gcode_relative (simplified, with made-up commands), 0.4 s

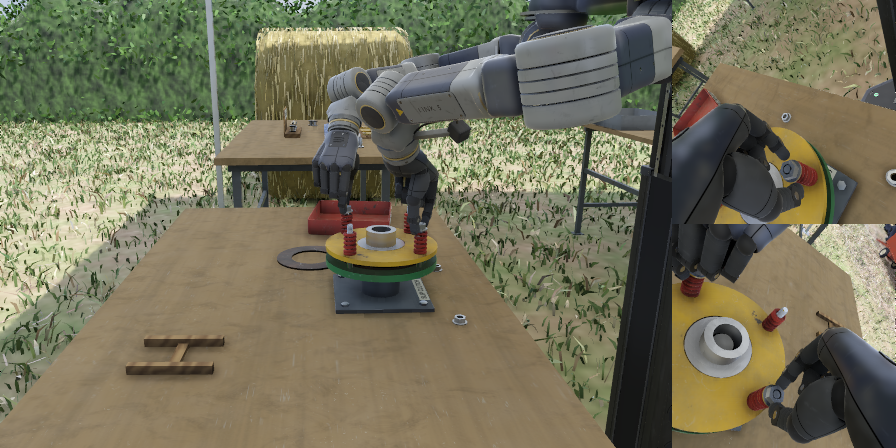R 505 -56 155, 0 -1 -100, 27 96 -1, 5, tips 12 32 123, 16 60 125, 7 44 69, -10 41 62, -21 40 56. L 384 62 153, 0 0 -100, 51 86 0, 15, tips 15 -26 124, 15 -68 125, 7 -44 69, -10 -41 64, -22 -40 58. Base. Camera 552 992 424, -3 -96 -28, -100 3 -1

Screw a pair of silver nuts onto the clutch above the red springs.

T1 G91 G1 X-0.7 Y0.0 Z-0.6 A0.0 B0.0 C-29.7 S0.0
T1 M100 (thumb) 1.5 1.2 -0.8
T1 M100 (index) -0.2 -1.5 -0.5
T1 M100 (ring) -0.9 -0.2 -0.9
T2 G91 G1 X0.1 Y0.9 Z1.0 A0.6 B0.0 C29.6 S14.4
T2 M100 (middle) 0.0 0.0 1.5
T2 M100 (ring) -0.2 0.9 1.6
